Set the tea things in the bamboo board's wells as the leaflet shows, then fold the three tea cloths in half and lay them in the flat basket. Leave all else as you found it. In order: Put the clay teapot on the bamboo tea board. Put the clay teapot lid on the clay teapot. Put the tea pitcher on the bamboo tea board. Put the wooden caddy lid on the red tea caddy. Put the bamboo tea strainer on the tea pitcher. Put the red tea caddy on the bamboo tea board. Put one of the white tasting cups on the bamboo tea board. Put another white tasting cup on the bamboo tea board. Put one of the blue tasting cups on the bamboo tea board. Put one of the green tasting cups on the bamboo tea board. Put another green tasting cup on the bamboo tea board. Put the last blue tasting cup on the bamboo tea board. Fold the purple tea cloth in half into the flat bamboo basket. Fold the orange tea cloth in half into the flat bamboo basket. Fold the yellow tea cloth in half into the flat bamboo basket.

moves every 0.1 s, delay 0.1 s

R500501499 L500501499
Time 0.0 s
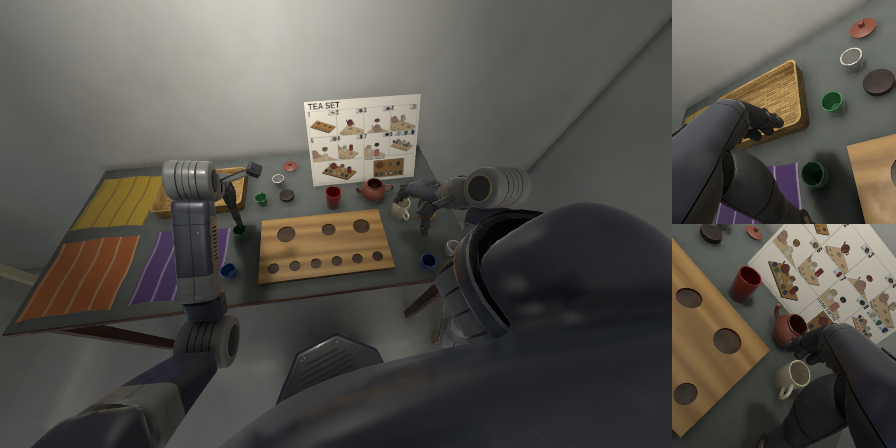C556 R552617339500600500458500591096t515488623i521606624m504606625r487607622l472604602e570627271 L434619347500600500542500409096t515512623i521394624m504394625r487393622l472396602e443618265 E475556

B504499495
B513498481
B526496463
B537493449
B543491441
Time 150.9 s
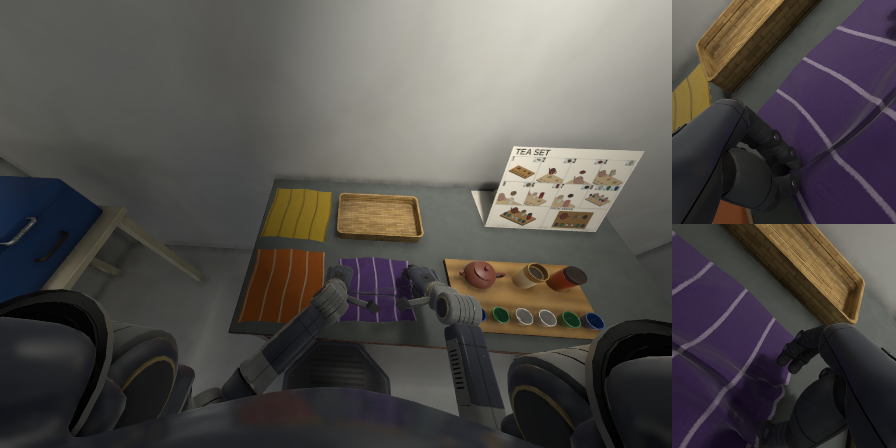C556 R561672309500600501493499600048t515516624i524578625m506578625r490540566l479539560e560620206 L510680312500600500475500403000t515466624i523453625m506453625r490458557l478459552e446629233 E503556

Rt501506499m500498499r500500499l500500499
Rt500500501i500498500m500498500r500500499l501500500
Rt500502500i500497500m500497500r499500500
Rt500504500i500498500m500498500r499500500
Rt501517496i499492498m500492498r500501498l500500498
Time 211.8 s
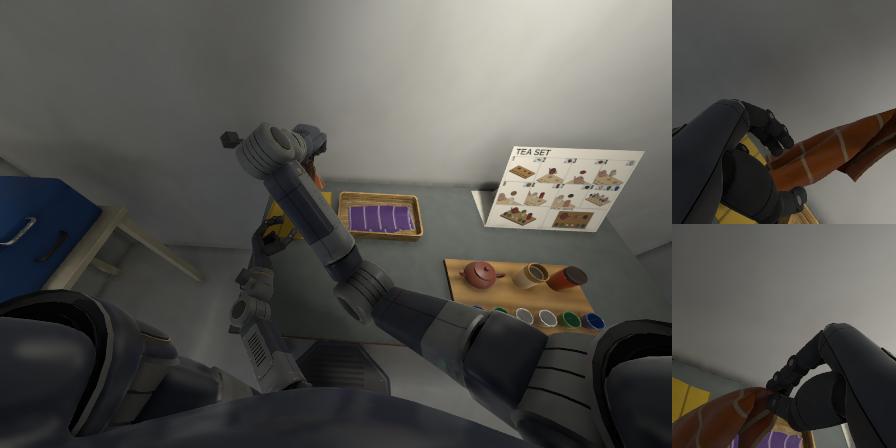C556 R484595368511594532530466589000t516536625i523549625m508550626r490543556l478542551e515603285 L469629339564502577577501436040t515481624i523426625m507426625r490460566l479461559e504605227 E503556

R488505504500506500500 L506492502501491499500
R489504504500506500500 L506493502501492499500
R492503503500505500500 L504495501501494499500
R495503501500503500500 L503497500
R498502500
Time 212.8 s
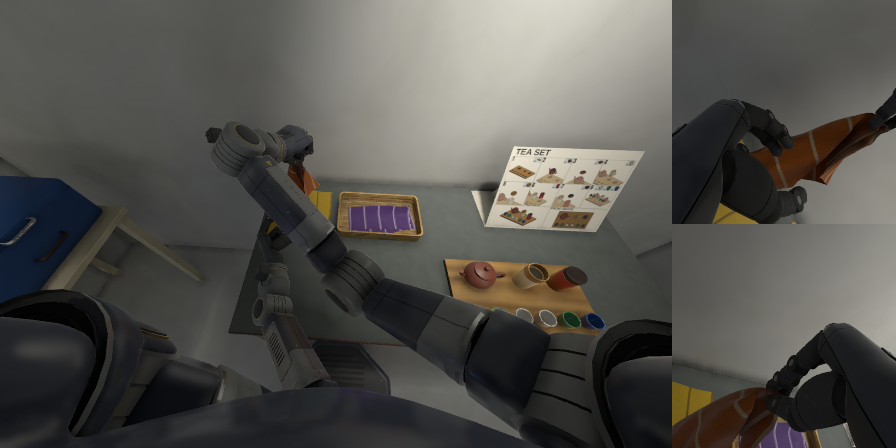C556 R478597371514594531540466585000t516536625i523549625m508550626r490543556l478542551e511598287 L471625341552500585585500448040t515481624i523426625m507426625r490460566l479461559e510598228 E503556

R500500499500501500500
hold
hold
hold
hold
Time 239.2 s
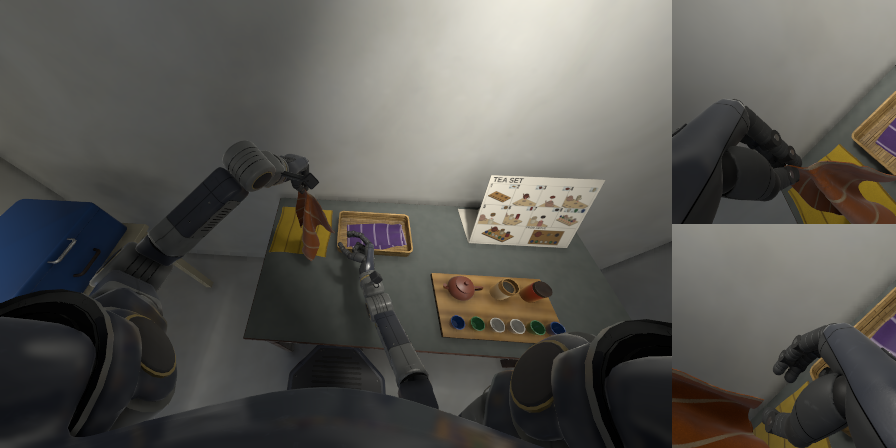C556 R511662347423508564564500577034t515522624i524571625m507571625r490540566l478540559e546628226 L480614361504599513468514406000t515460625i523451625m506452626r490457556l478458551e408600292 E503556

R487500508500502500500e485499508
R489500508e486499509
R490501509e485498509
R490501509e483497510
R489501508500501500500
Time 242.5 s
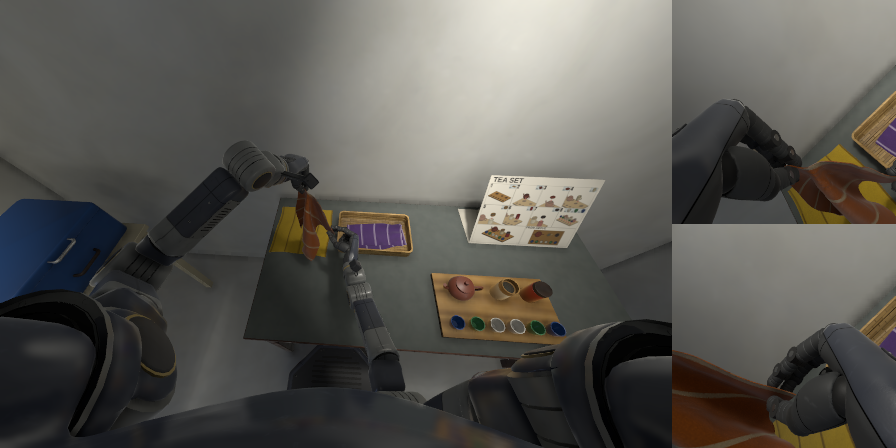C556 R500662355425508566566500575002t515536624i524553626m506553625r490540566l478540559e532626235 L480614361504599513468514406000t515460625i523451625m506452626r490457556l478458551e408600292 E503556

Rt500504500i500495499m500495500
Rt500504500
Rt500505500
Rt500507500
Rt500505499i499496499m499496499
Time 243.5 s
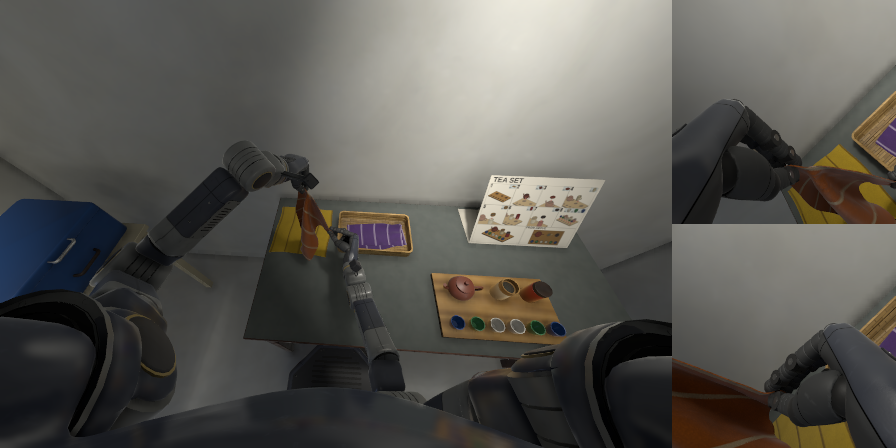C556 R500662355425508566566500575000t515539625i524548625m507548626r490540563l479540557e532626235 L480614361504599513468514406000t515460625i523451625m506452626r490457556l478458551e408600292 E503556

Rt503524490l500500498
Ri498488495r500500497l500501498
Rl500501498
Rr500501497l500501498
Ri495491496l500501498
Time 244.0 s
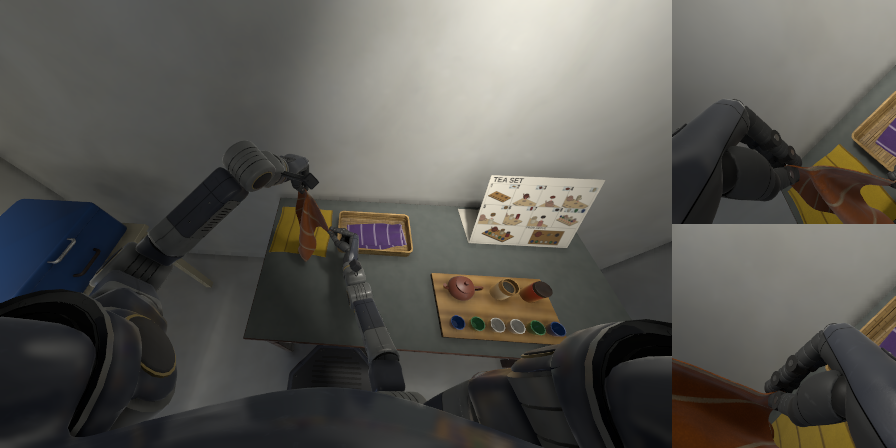C556 R500662355425508566566500575000t515539625i526546624m508548626r490540559l479541554e532626235 L480614361504599513468514406000t515460625i523451625m506452626r490457556l478458551e408600292 E503556

Rr500501498l500501498
Rr500501498
hold
Rr500501499
Rr499502499
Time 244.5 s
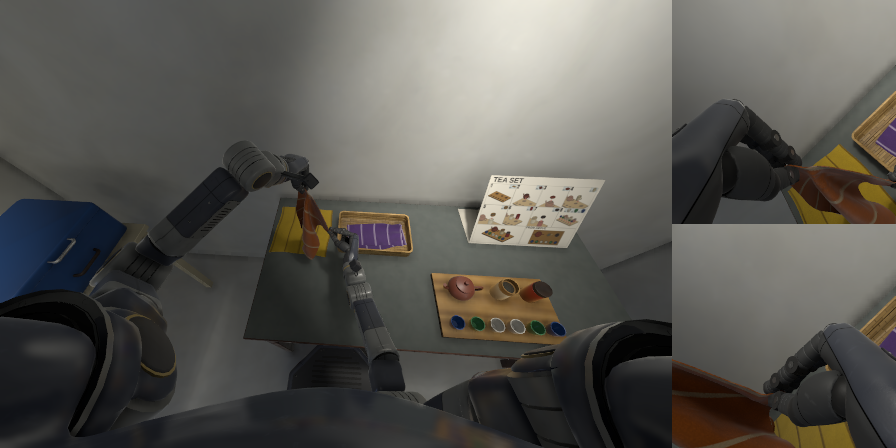C556 R500662355425508566566500575000t515539625i526546624m508548626r490541556l478542551e532626235 L480614361504599513468514406000t515460625i523451625m506452626r490457556l478458551e408600292 E503556

hold
hold
hold
hold
hold
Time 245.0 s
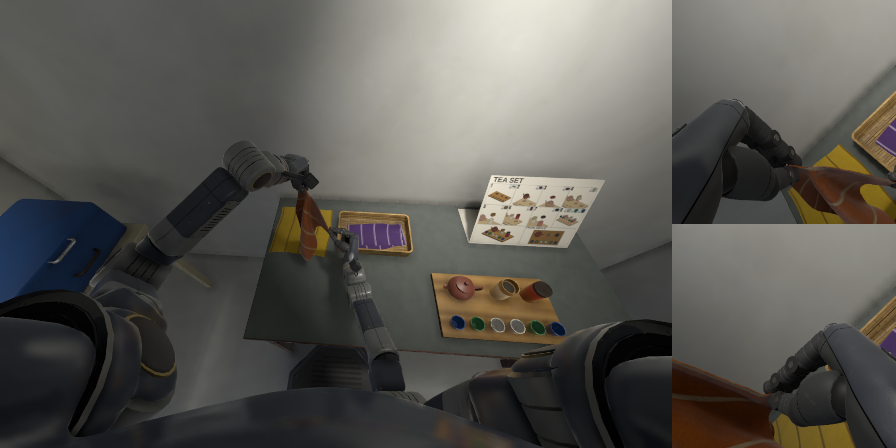C556 R500662355425508566566500575000t515539625i526546624m508548626r490543556l478542551e532626235 L480614361504599513468514406000t515460625i523451625m506452626r490457556l478458551e408600292 E503556

hold
hold
hold
hold
hold
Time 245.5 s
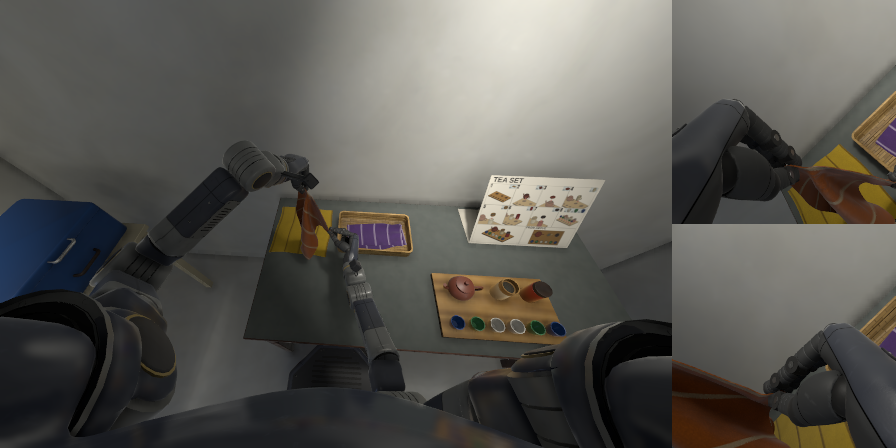C556 R500662355425508566566500575000t515539625i526546624m508548626r490543556l478542551e532626235 L480614361504599513468514406000t515460625i523451625m506452626r490457556l478458551e408600292 E503556

hold
hold
hold
Re495498500
Re489496501
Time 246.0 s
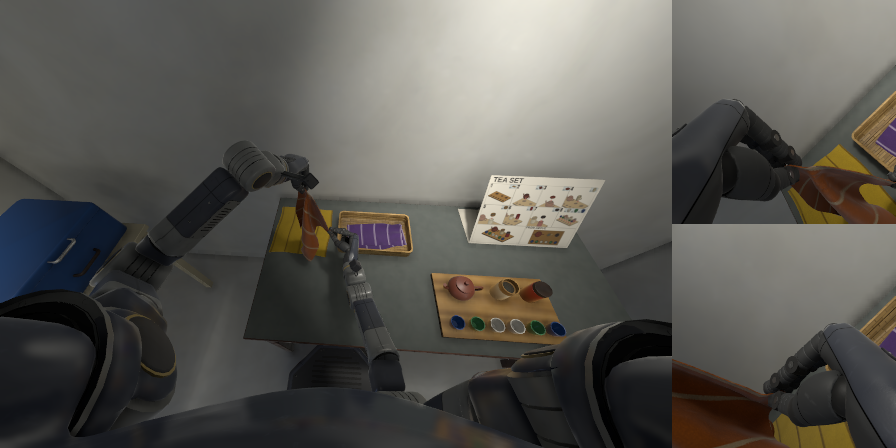C556 R500662355425508566566500575000t515539625i526546624m508548626r490543556l478542551e531626235 L480614361504599513468514406000t515460625i523451625m506452626r490457556l478458551e408600292 E503556

Re484494501
Re481492502
Re480491504
Re480490505
Re480490507
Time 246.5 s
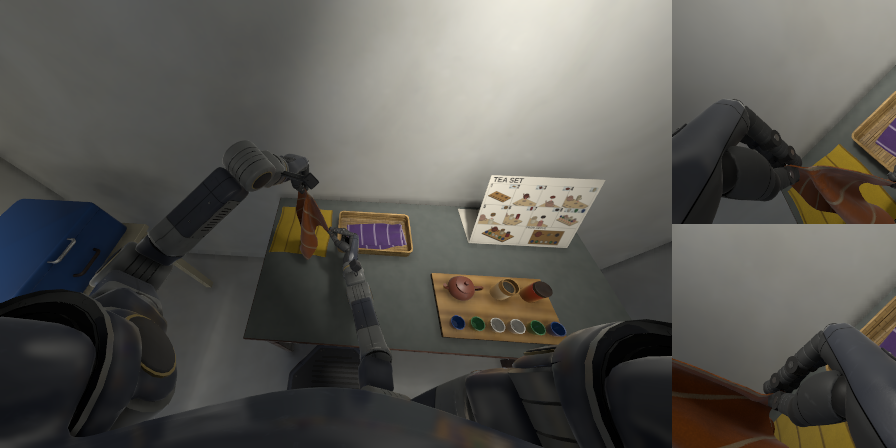C556 R500662355425508566566500575000t515539625i526546624m508548626r490543556l478542551e521622236 L480614361504599513468514406000t515460625i523451625m506452626r490457556l478458551e408600292 E503556

Re480489508
R501500499e480488510
R502494500499499498500e489492502 L500496499
R503486500498497496500e502500490 L500491499
R506483500497495495500e514508484 L501489500
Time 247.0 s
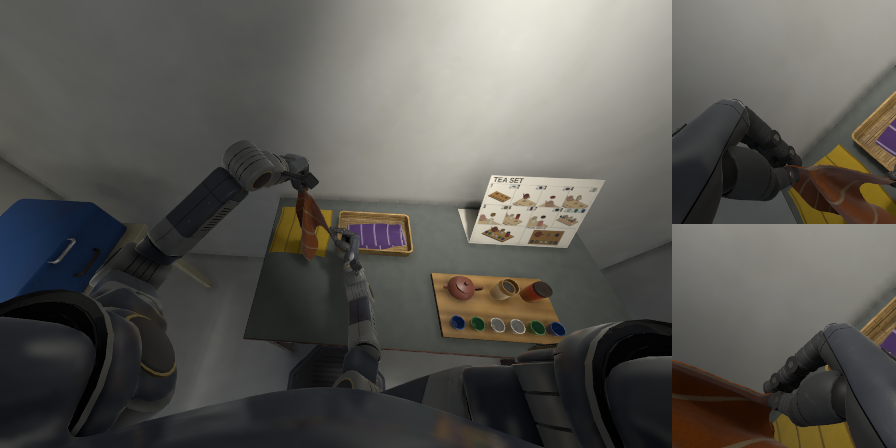C556 R501661356425511565565499576000t515539625i526546624m508548626r490543556l478542551e514618237 L480613361505599513468514406000t515460625i523451625m506452626r490457556l478458551e408599293 E503556

R509483502497494495500 L502490501499499500500
R511484504497494494500 L503491503
R512486504496494494500 L504492504
R512490503495494494500 L504494504499500501500
R511488504497494495500e566518505 L504495503
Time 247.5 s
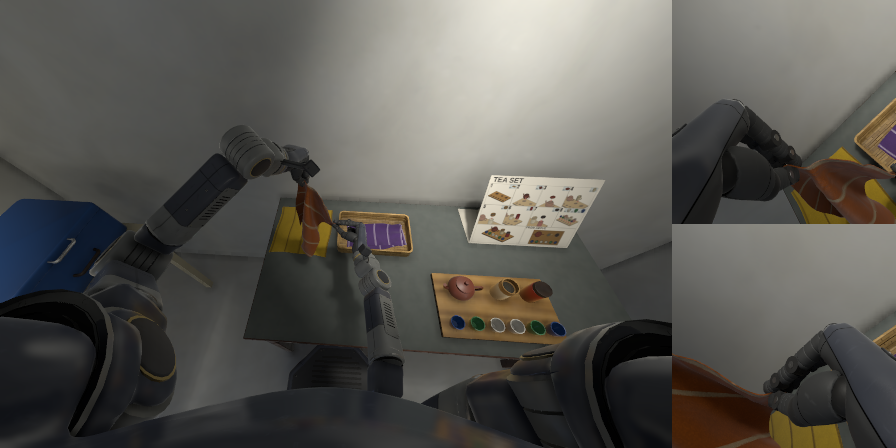C556 R506653357420524555556498583000t515539625i526546624m508548626r490543556l478542551e537627232 L481607363504599512469512406000t515460625i523451625m506452626r490457556l478458551e410595298 E503556

R511485506499495496500e548510510 L504495503
R512484507498494495500e525505511 L504496505500499500500
R515485508495493493500 L505496506499499500500
R520486509494492491500 L507496507
R523487508494492491500 L508496508
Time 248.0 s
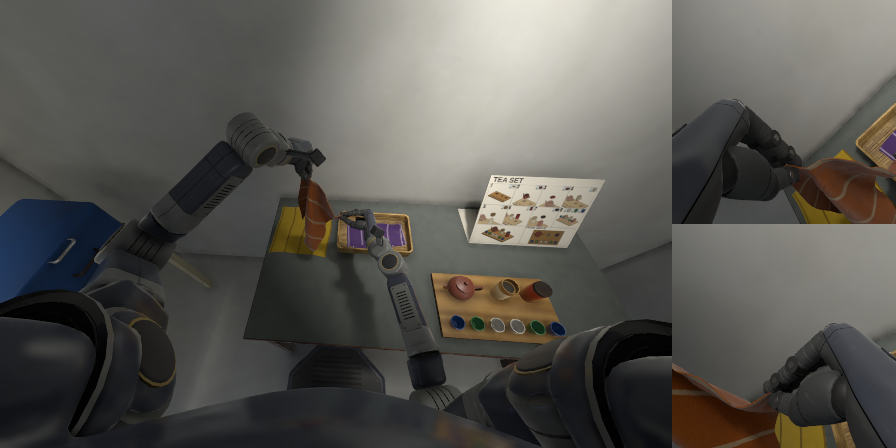C556 R513645361417536543545497589000t515539625i526546624m508548626r490543556l478542551e559631240 L483605366503599510470510405000t515460625i523451625m506452626r490457556l478458551e413591302 E503556

R523487509494492491500 L510496508499500501500e506490511
R522484510494491491500 L510496508499499501500e507489512
R522482511495492490500e546484533 L509498509499499500500
R522482511497493488500e539481530 L510499509
R522482511499494487500e533480528 L511499509499500500500
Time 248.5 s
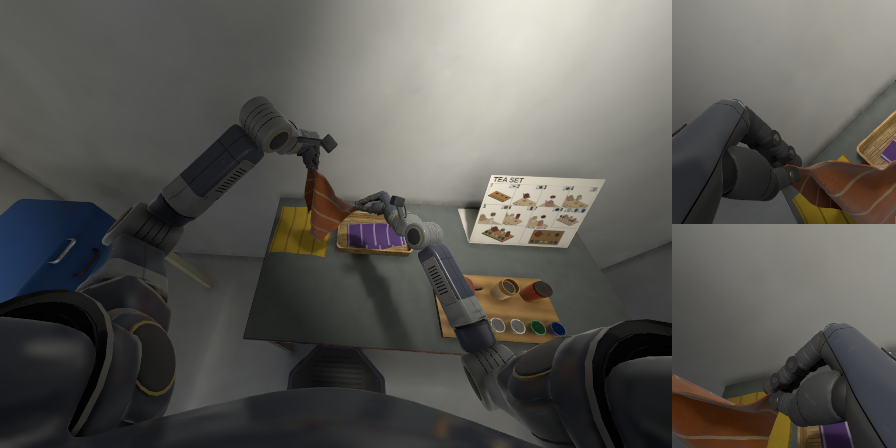C556 R525637366421555526530499595000t515540625i526546624m508548626r490543556l478542551e585624256 L488603371503600508470508405000t515460625i523451625m506452626r490457556l478458551e417587308 E503556

R522483511499494487500 L511499510499499501500
R522483511499495487500 L512500510
R523483511499495487500 L512501510499499500500
R522483511499494486500 L512501510
R522483512499494486500 L513501510
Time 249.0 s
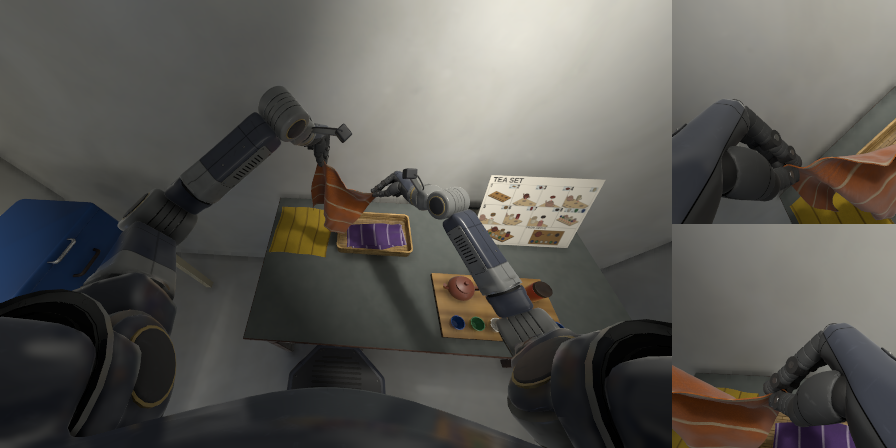C556 R537628372435574517519495598000t515540625i526546624m508548626r490543556l478542551e599612270 L495603377502600506472506404000t515460625i523450625m506452626r490457556l478458551e424583313 E503556

R521484512499495487500 L514502510499500500500
R521484511499495487500 L514502510
R520485511499495487500e514470521 L514502510499499501500
R519486511499495487500 L514502509
R518486511499495487500 L514503509
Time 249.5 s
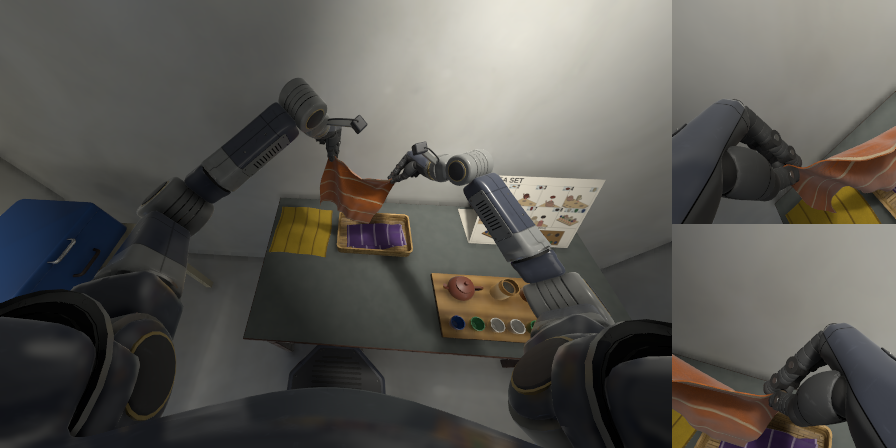C556 R550620379454588509508494599000t514540625i525546624m508548626r490543556l478542551e607597282 L502604383501600503473504404000t515460625i523450625m506452626r490457556l478458551e432580317 E503556

R518486511499495488500 L514503509500499500500
R517487510499495488500 L514502509499499500500
R516488509499495488500 L514502509
R515489509499496489500 L513503508
R514490509499496490500 L512503508500500500500
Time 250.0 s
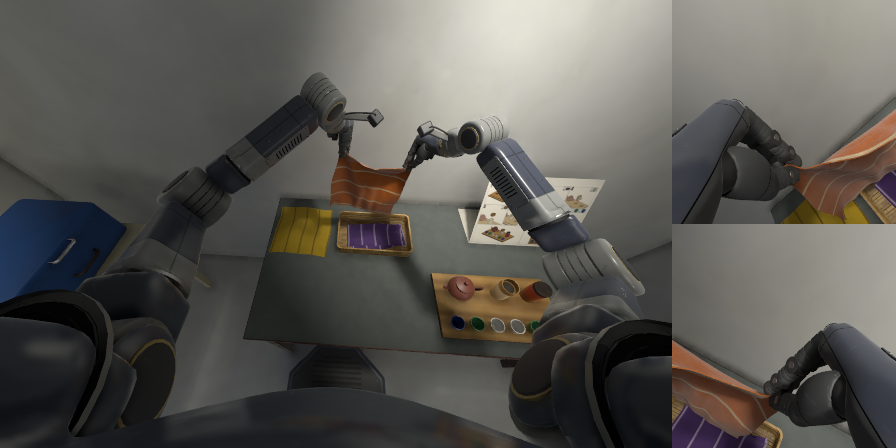C556 R560613385475597504497495600000t514540625i525545624m508548626r490543556l478542551e609584290 L510605389501600502473502404000t515460625i523450625m506452626r490457556l478458551e441578320 E503556

R513492508499496490500 L511502507499499500500
R512492508499496490500 L511502506e514491504
R511493507499497491500 L510503506
R510494506500497492500 L509503505500500500500
R509496505500497493500 L507503504
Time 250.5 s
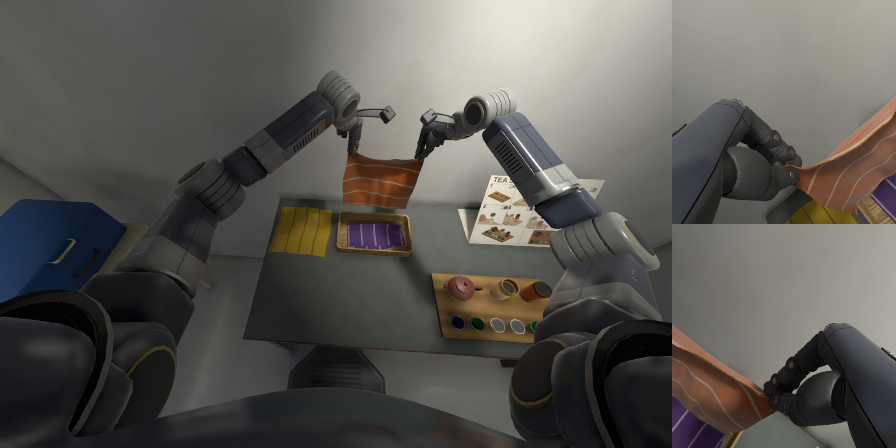C556 R568609390492600500489499599000t514540625i525545624m508548626r490543556l478542551e607577295 L516607393501600501474501403000t515460625i523450625m506452626r490457556l478458551e448575322 E503556

R508497504500498494500 L507503504500500500500
R507499503500499496500 L505504504
R506502502500499498500 L504504502
R505504501 L501504501
R504504500 L499504500
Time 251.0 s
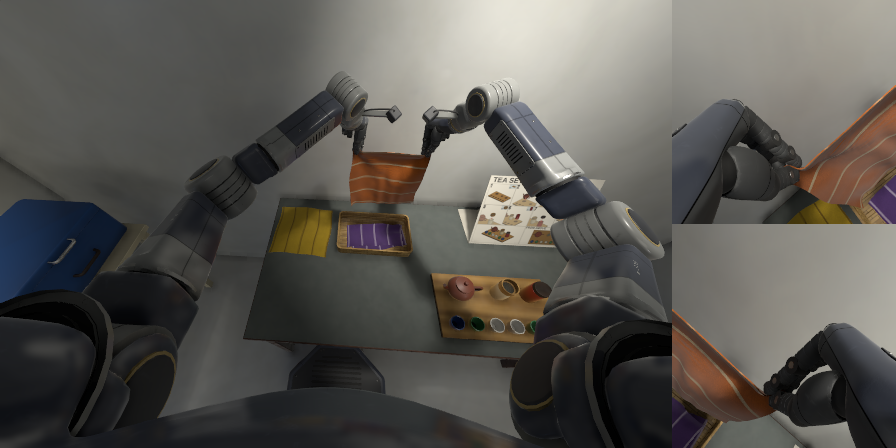C556 R572608392500600500486500599000t514540625i525545624m508548626r490543556l478542551e607574296 L520608395500600500474500403000t515459625i523450626m506452626r490457556l478458551e452574322 E503556

R503503499 L498503500
hold
hold
hold
hold
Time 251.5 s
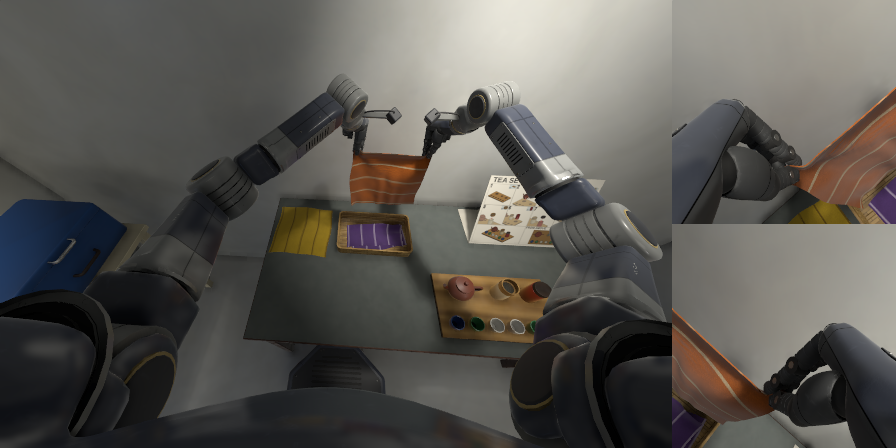C556 R573609392499600500486500599000t515540625i525545624m508548626r490543556l478542551e607575296 L520609396501600500474500403000t515459625i523450626m506452626r490457556l478458551e452574322 E503556

hold
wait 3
R500499502 L498499502
R500497506 L498498505
R500497507 L499497507
R500497507e496493506 L499497507
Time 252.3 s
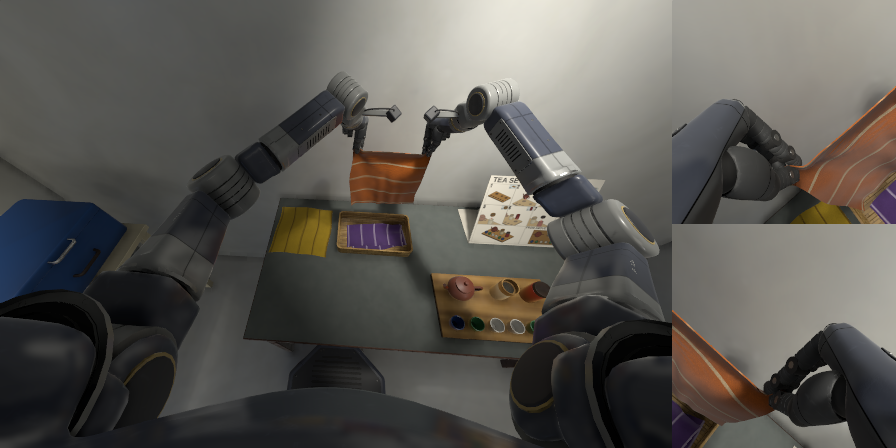C556 R573608395500600500486500599000t515540625i525545624m508548626r490543556l478542551e605574298 L520608398501600500474500403000t515459625i523450626m506452626r490457556l478458551e454573322 E503556

R500497507 L498497507
R500497506 L498497506
R499497506 L499497506
R499497506 L499497506
R500498504 L499498504
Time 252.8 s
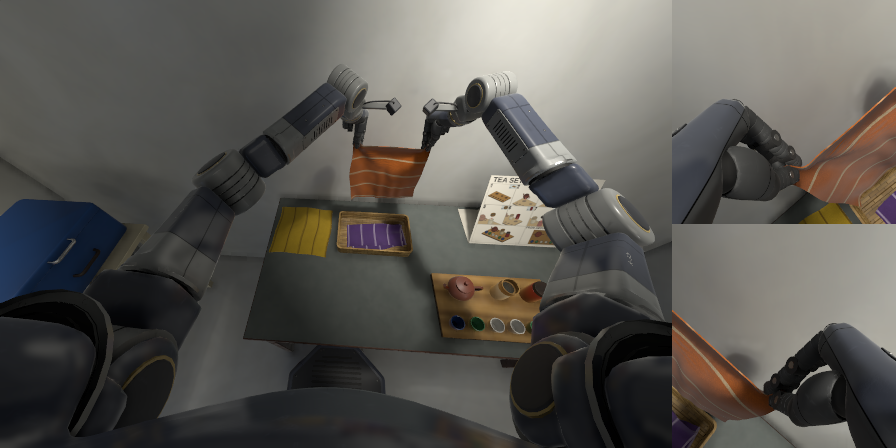C556 R573607399500600500486500599000t515540625i525545624m508548626r490543556l478542551e603571301 L520607402500600500474500403000t515459625i523450626m506452626r490457556l478458551e457570322 E503556

hold
hold
hold
L498501499
R500503498e500502501 L498504499e501501500
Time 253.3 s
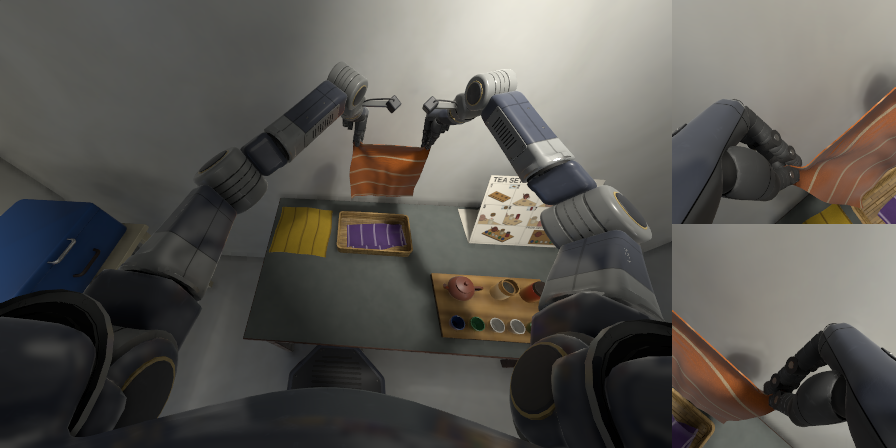C556 R573606399500600500486500599000t515540625i525545624m508548626r490543556l478542551e602571301 L520606403501600500474500403000t515459625i523450626m506452626r490457556l478458551e458570322 E503556

R500509498e500507501 L499509499e501506500
R500515499e500513501 L499515498e501512500
R500520499e499518501 L499520498e501517500
R500521499e499518501 L498521499e501518500
R499518499e500516501 L499518499e502516500
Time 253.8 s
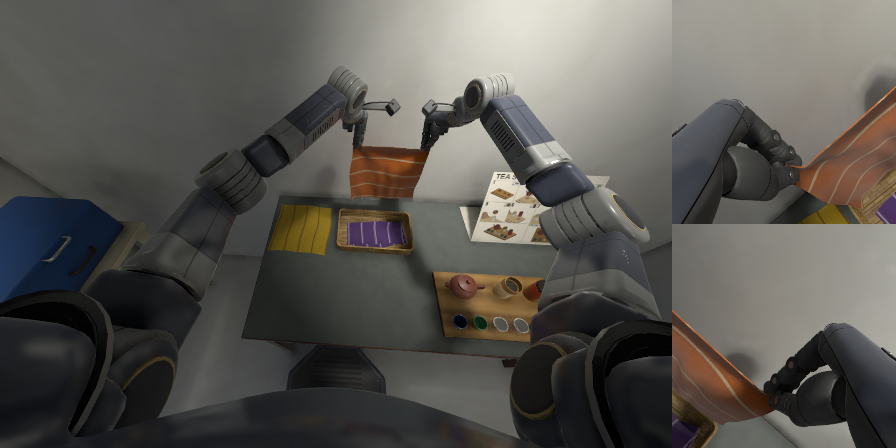C556 R573609399500600500486500599000t515540625i525545624m508548626r490543556l478542551e602572301 L520609403500600500474500403000t515459625i523450626m506452626r490457556l478458551e457571322 E503556

R500515499e500515501 L499515499500500500500e502514501
R500516498e500517501 L499516499e502516501
R500519498e499519501 L499519499e501518500
R500517499e499517501 L499517498e501517500
R500516499e499516501 L499516498e501516500
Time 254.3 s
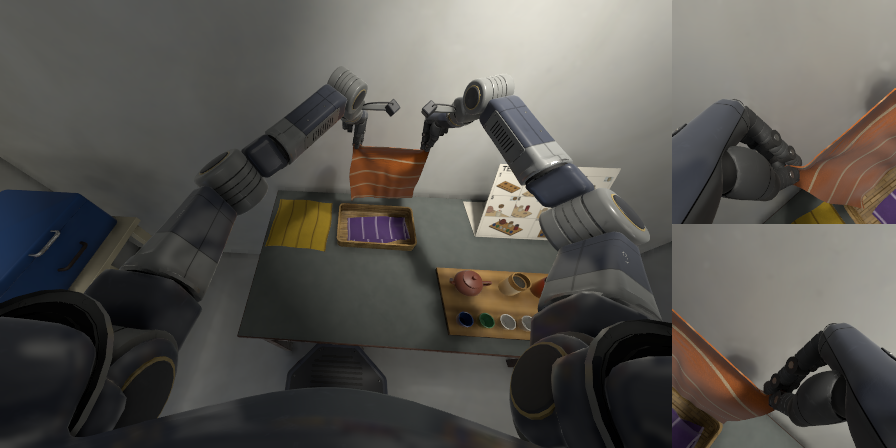C556 R573609399500600500486500599000t515540625i525545624m508548626r490543556l478542551e602572301 L520609403500600500475500403000t515459625i523450626m506452626r490457556l478458551e458571322 E503556

R500515499e500515501 L498515499e501515500
R499516498e500516501 L499516499e501515501
R500518499e500518501 L499519499e501517500
R500518499e499518501 L499518499e501517500
R500517499e499516501 L499516499e501516500
